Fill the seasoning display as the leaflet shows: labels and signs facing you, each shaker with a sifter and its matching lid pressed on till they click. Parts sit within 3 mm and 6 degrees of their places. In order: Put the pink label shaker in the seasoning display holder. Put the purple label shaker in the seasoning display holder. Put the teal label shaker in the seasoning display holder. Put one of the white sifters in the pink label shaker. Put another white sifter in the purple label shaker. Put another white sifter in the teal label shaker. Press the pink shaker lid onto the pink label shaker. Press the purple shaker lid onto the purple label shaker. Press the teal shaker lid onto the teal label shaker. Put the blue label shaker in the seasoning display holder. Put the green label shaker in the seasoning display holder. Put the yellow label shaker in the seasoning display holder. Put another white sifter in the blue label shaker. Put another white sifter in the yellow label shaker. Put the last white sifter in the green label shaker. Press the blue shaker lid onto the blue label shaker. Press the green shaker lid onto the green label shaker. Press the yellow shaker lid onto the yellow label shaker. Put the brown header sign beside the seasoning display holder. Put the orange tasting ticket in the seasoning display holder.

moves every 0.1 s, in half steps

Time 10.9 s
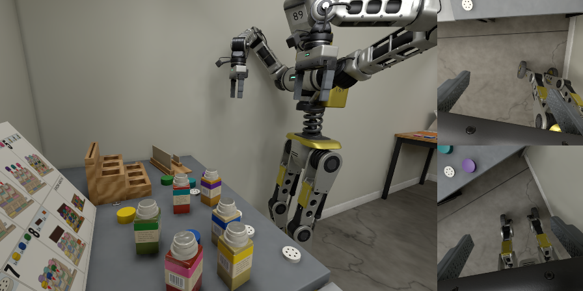C515 R522509481500600500483500599110e547429544 L565507392500600500482500598110e635457376

hold
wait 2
L500502502502498502500
L500502502506496502500
L498502504508496502500e504518494
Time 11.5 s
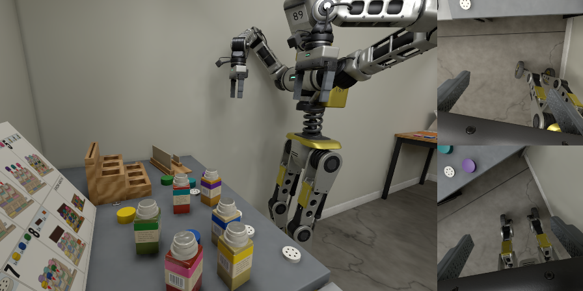C515 R522509481500600500483500599110e547429544 L565507392499600503481497598110e636457376

L498504504508496504500
L496504506510496503500e504528492
L497504510512496503500e502530492
L495504512514494503500e502530492
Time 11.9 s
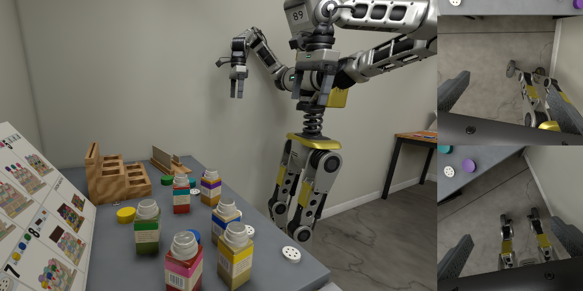C515 R522509481500600500483500599110e547429544 L564508394496599511478489597110e636463375

L493504512514494505500e500534492
L491504517516496505500e498534492
L487504521516498505500e491538491
L483502525516498503500e485540489
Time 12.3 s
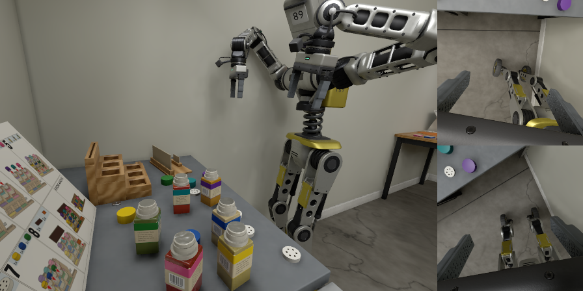C515 R522508481500600500483500599110e547429544 L562509398492597522476477594110e636470373

L482500529518500503500e479534491
L480498533518502503500e477536489
L478496535516502503500e471532492
L476492538516506503500e465526492
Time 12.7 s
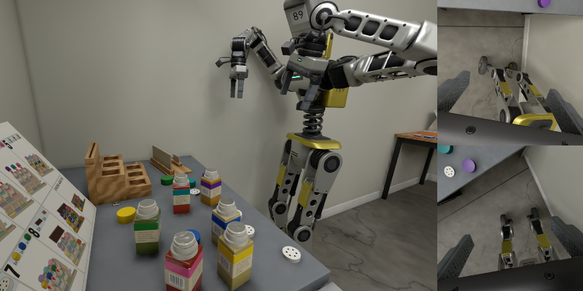C515 R522509481500600500483500599110e547429544 L557508405491593534477464591110e631477371

L476490540514508501500e460524494
L475484544512508499500e454520495
L475482546510510499500e452510497
L477480545508510500500e450502499
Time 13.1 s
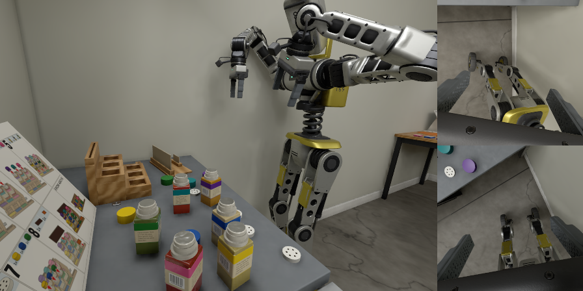C515 R522509481500600500483500599110e547429544 L553506413493590542483457589110e621481370

L479476543504512500500e452494503
L480474541500512498500e446486505
L482472539498512498500e450480505
L484470539496510498500e454470507
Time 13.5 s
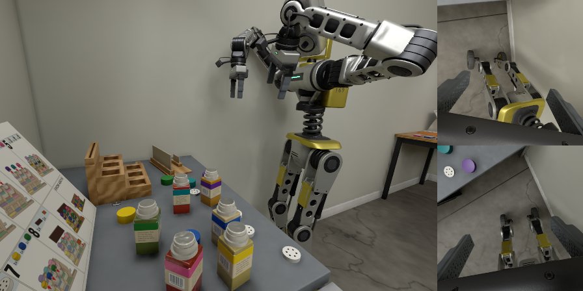C515 R522509481500600500483500599110e547429544 L548500423499590543491457590110e610479370

L488470535492508498500e458464509
L490470531488508497500e463456510
L492470527486506497500e465450514
L493470520484504499500e473448516
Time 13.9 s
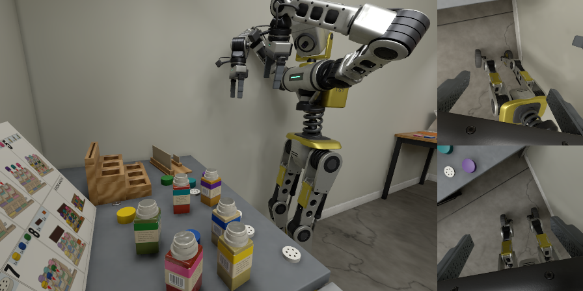C515 R522509481500600500483500599110e547429544 L546493429502594534495466594110e601469373

L497470516484502499500e479448517
L499470512484500499500e485446519
L500472508482498499500e487446521
L500474504482496499500e495446520
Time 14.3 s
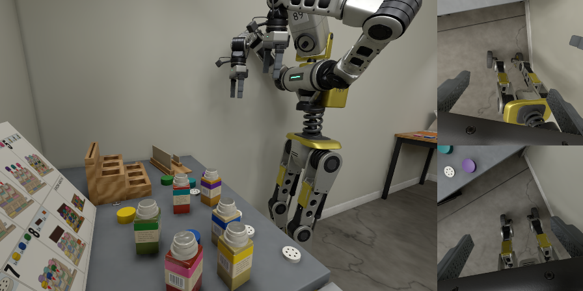C515 R522509481500600500483500599110e547429544 L546487432503598522494478597110e598458377

L502474502482494501500e499448522
L502474500484494501500e503454520
L502476498484494501500e505456520
L502478496486492501500e509460519
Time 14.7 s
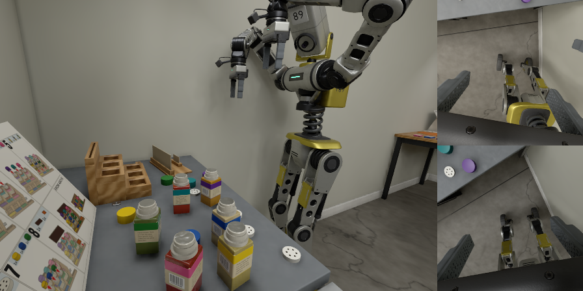C515 R522509481500600500483500599110e547429544 L546482432502599511490489599110e598448381

L504478494488492501500e511464517
L504480494490494503500e511470515
L504484496490494503500e509474513
L502488496492494500500e507480512
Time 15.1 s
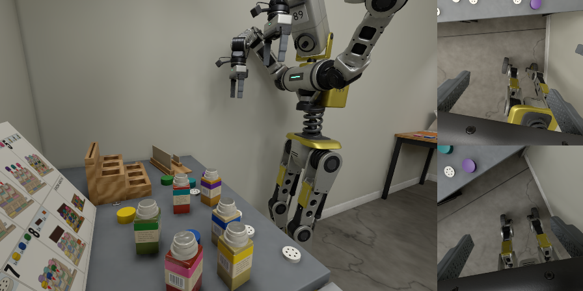C515 R522509481500600500483500599110e547429544 L547478430500600502484498599110e601441384

L502490496494496500500e507484510
L502494498496498500500
hold
hold
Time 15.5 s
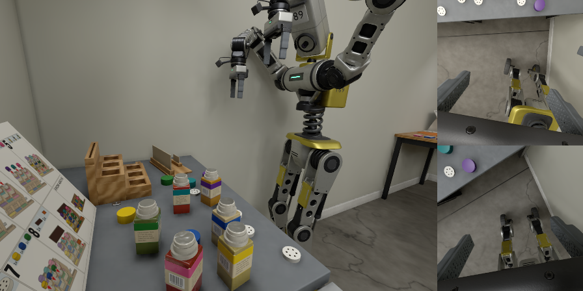C515 R522509481500600500483500599110e547429544 L547477430500600500483500599110e601439386

R502506496500512504500 L496518500500492500500
R502512494500524508500 L494536500500482500500
R504516492501530510500 L492556500500474500500
R505516490499534510500 L490566503500468502500
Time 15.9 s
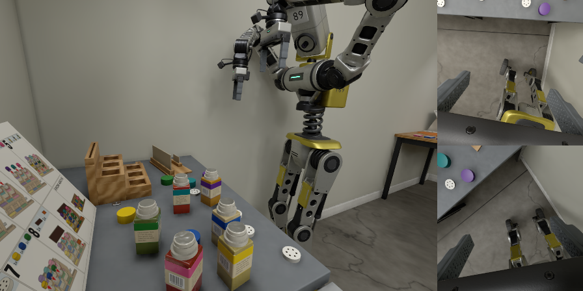C515 R523511479494600500500500600110e549428541 L546485430500600500469500595110e601441385

R505516490499536512500 L488572503500466502500
R506518494501536512500 L488572503500466500500
R506518498503536512500e520492471 L490574503500466500500e481524491
R506518502505536512500e509498479 L490572503500466500500
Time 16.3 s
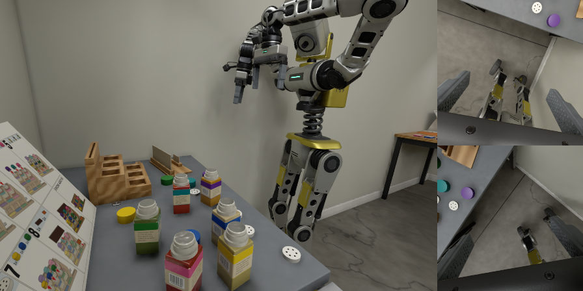C515 R524515478486599504527500596110e554425535 L543501431500600500446500584110e597445383

R510518507505536514500e507500484 L490566503502468500500
R513518511505536514500e509500483 L490558503500472502500e484520495
R515518519505536514500e505500488 L494544502500480502500e486524493
R518518527507536514500e500502492 L496528502500486500500e490520495
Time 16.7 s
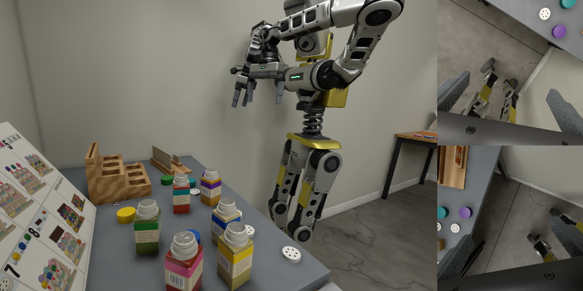C515 R527519481478597513551500586110e555425532 L542512431500600500431500573110e594449382

R520520535509534513500e496504496 L498514500
R523520541511534513500e494506498 L500504500500498500500
R527520552513534513500e500502498 L500500500
R532520562515534513500e502500500
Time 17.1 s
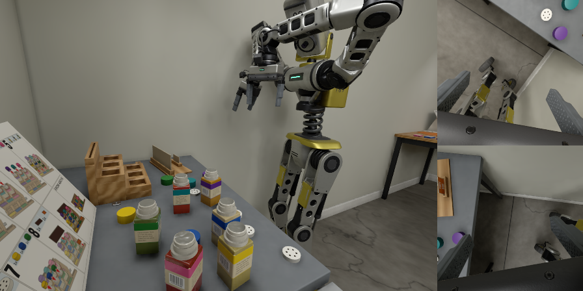C515 R532523491474593527571500570110e554426532 L542513431500600500430500571110e593451381

R537518574515532513500e504496502
R539520586517532513500e510492499
R544520598519530513500e502494506
R546518603519528513500e502496506
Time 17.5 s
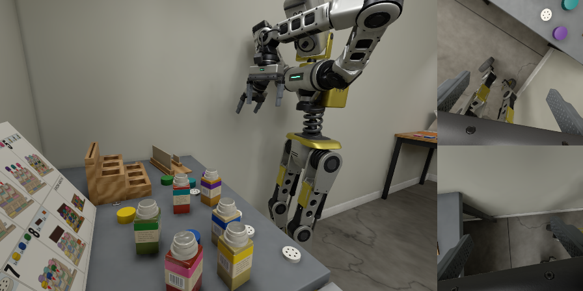C515 R541527510473586544585500553110e555425532 L542513431500600500430500571110e593450381

R546518605519526511500e506496502
R544518604521526509500e492506502
R539514584516520507500e486510503
R528510562512514505500
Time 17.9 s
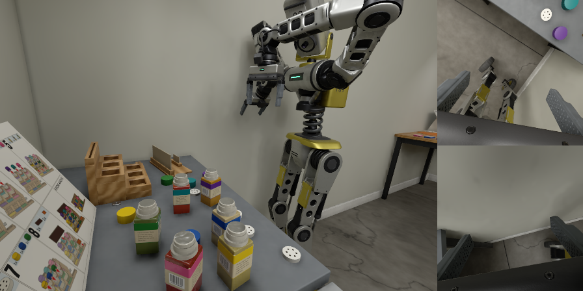C515 R549531530476578558592500538110e555425533 L541513431500600500430500571110e593450381

R516504533508508502500
hold
R500500500
hold
L502502500
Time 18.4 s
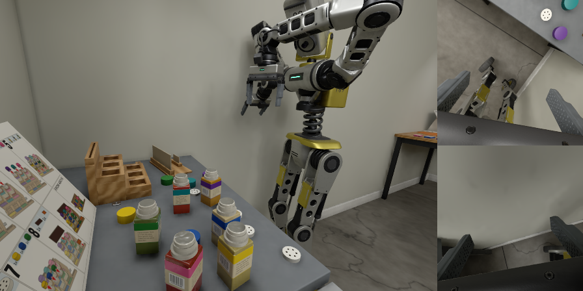C515 R550531533477576561593500536110e554426532 L541513431500600500430500571110e593450381

L515516491
L531534478
L542550467e540552466
L550558465e548566463
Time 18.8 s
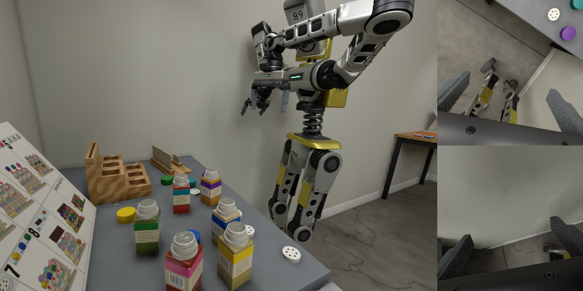C515 R550531533477576561593500536110e554426532 L546518428500600500430500571110e598456377

L552560465e554572465
L550556465e558566472
L538546472e547552483
L527532480
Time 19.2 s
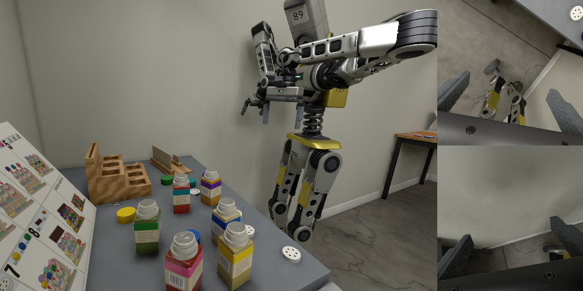C515 R550531532477576561593500536110e554426532 L557531420500600500430500571110e610470371

L513514491
hold
L500500500
hold
hold
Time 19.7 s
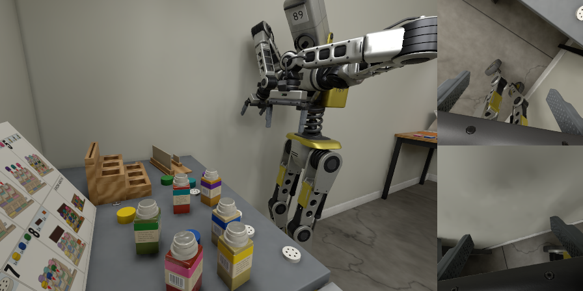C515 R550531532477576561593500536110e554426532 L559533419500600500430500571110e612472371

B503500505
B507500513
B512500523
B518501531
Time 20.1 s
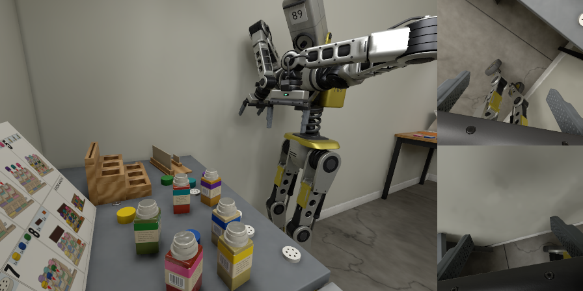C515 R546531528474576560591500540110e551426530 L559533416500600500427500568110e614472370

B523501540
L500502498 B527501549
B531501557
R500500498 L502500500 B535502563
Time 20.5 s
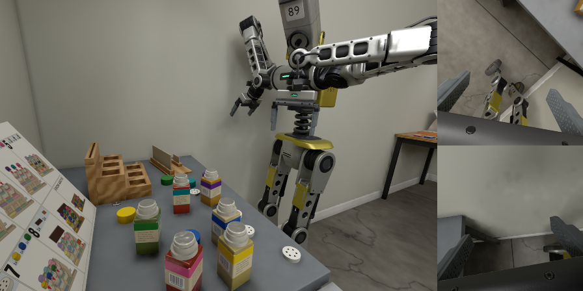C515 R531531514465576555584500554110e537426517 L561533404500600500417500556110e622472368

B538503568
B541503573
B543503578
B544503581
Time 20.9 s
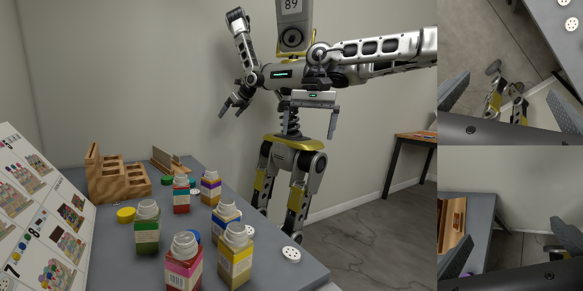C515 R513531488454576546570500571110e519426494 L567533389500600500407500536110e634472366

B545503583
B546504583
L502500500 B546504583
B545503581
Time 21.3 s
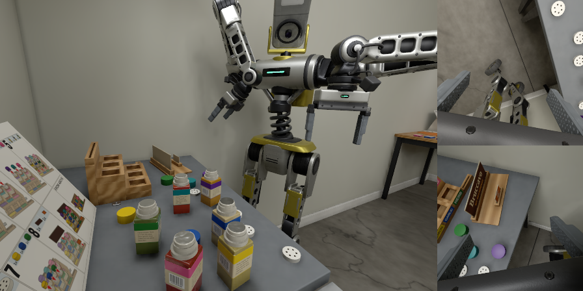C515 R501531457444576534551499586110e505426463 L578533373500600500401500512110e648473368

B543503579
L500500500 B541503575
B539503570
B536502565
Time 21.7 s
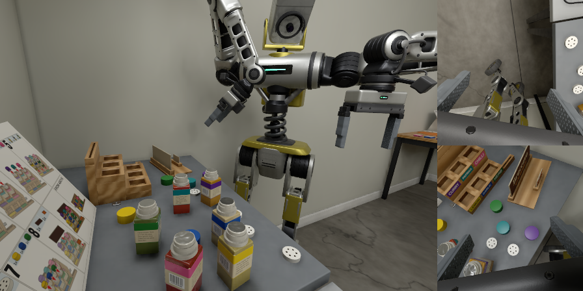C515 R497531427438576521531499595110e499426433 L590533362500600500400500491110e660473372

B532502559
B528501552
B524501543
L498500500 B519500535
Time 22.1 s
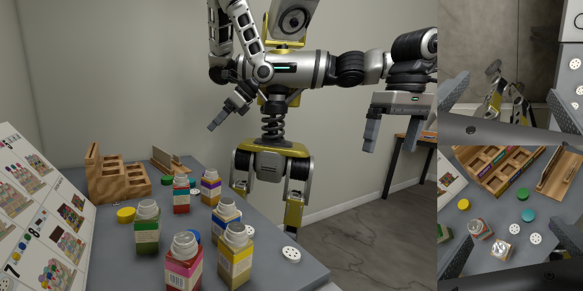C515 R498531407436576512517499599110e499426412 L599533356500600500403500476110e668473377

B514500526
B509500516
R498500504 B504500507
B501500498
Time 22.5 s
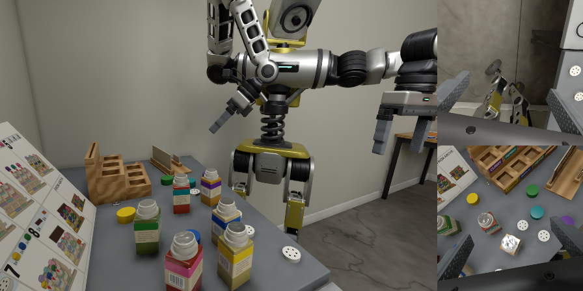C515 R498531401436576509513499599110e500426405 L602534355500600500404500472110e670472379

B500500491
R500500500 B500500484
B500500477
L498500498 B500500470
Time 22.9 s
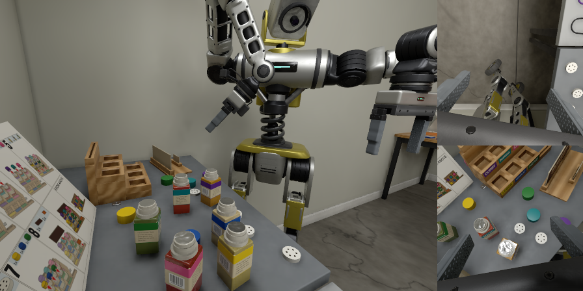C515 R496531404436576511517500599110e498426408 L598533353500600500403500477110e667472374

B500500464
B500500458
B501500452
B501500446
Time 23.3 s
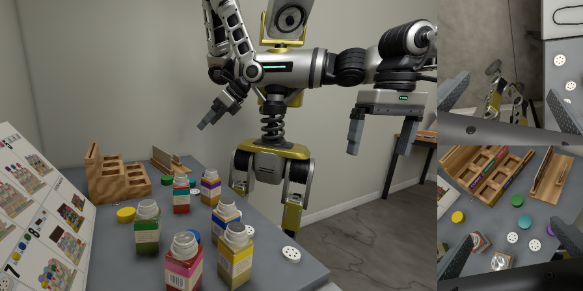C515 R491531412438576519529500596110e494426415 L586533349500600500401500488110e657472361

R498500500 L498500500 B500500440
B499500435
B500500431
B500500427
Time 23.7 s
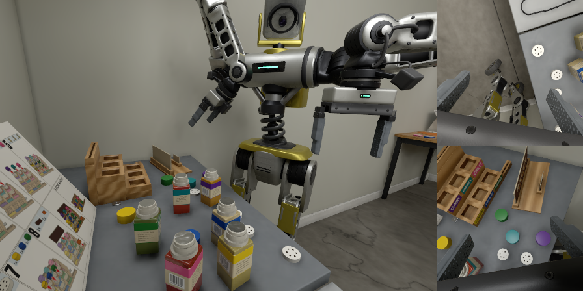C515 R486531426443576530546500589110e489426428 L566533346500600500400500507110e638472344

R500500500500502500500 B500500423
B500500420
B500500418
B500500416
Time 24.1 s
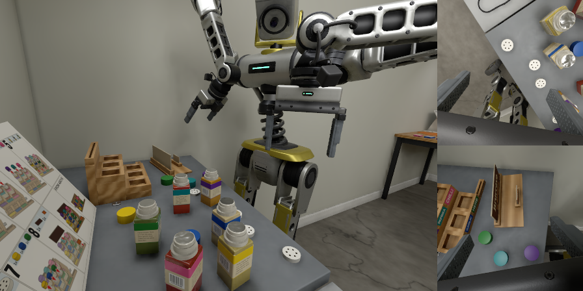C515 R482531446453576545569500573110e486426445 L539533348500600500406500533110e612472328

B500500415
B500500414
B500500413
B500500414
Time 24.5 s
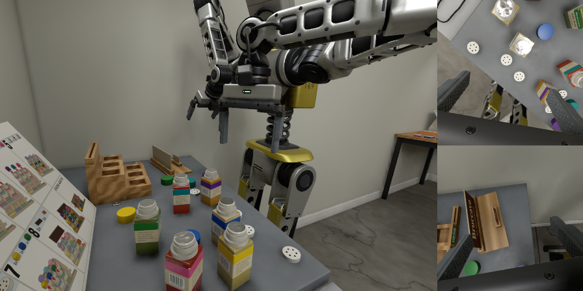C515 R484531466466576555585500553110e487426464 L514533356500600500417500556110e580472319

B500500415
B500500417
B500500418
B500500421
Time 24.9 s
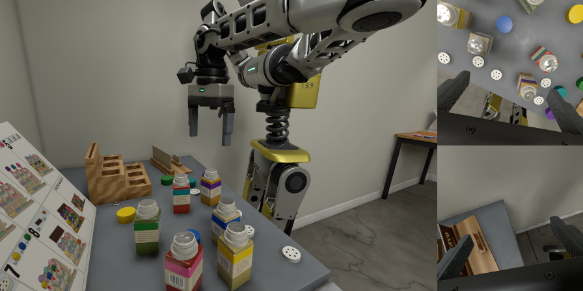C515 R491531483481576562595500530110e493426481 L493533370500600500434500575110e547472318

B500500424
B500500429
B500500433
B500500437
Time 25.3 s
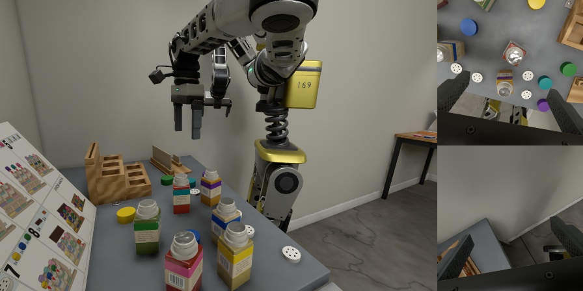C515 R500531497494576565600500510110e502426495 L478533385500600500451500587110e520472324

B500500442
B500500447
B500500453
B500500460
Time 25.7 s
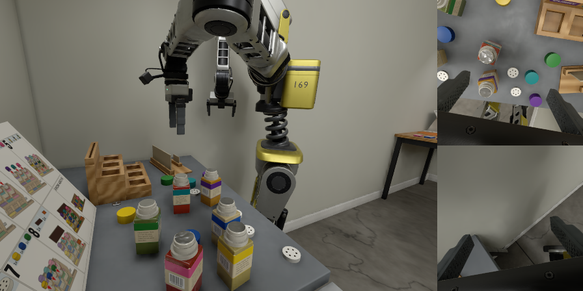C515 R508531505504576565600500495110e510426503 L469533398500600500464500593110e500472332

B500500466
B500500472
B500500479
R500500498 L502500498 B500500487
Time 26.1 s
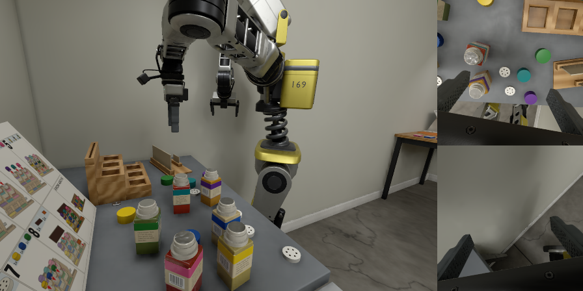C515 R512531509509576564599500487110e515426507 L466533405500600500471500596110e490472337

R498500498500498500500 B500500494
hold
hold
hold
L505506480500494500460
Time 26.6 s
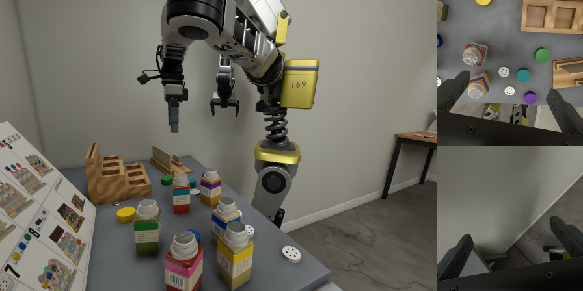C515 R512531509508576564599500488110e516426507 L466533406500600500472500596110e490472338

L511512457500488500460
L518518435500480500471
L521522421500476500500
L525526408500474500500
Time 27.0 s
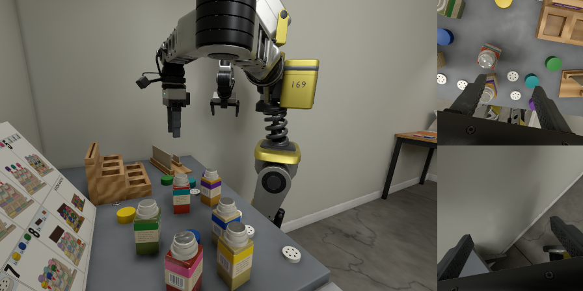C515 R512531509508576564599500488110e516426507 L469537393500600500460499592067e504483330

L526526402498472500500
L528526398498470500500
L528528398498470498500
L526530396500470498500e609518505
